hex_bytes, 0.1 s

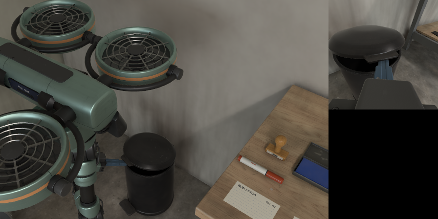R -173 1321 1000, 89 38 24, 27 0 -96, 0. Camera 1720, 0 70 71, 100 -1 0

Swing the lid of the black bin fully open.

9167D17F8800800800FFF
